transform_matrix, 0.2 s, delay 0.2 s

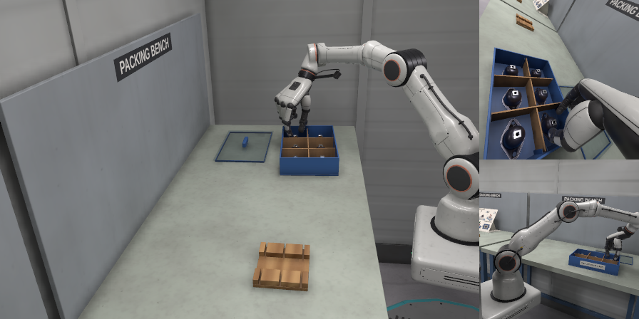R 635 -297 67, 0 0 -100, 47 88 0, 23, tips 21 36 176, 22 96 178, 9 64 89, -14 61 79, -31 60 72. Base. Camera 218 1177 655, 37 -83 -42, -92 -38 -6
matrix: -0.882 0.472 0.004 0.635 0.472 0.882 0.002 -0.297 -0.002 0.004 -1.000 0.067; gripper: 0.023; thumb: 0.021 0.036 0.176; index: 0.022 0.096 0.178; middle: 0.009 0.064 0.089; ring: -0.014 0.061 0.079; little: -0.031 0.060 0.072
base: 0.000 0.000 0.000

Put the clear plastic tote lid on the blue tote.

matrix: -0.882 0.472 -0.004 0.635 0.472 0.882 0.004 -0.297 0.005 0.002 -1.000 0.119; gripper: 0.024; thumb: 0.022 0.035 0.176; index: 0.022 0.098 0.178; middle: 0.009 0.062 0.100; ring: -0.014 0.055 0.089; little: -0.030 0.056 0.082
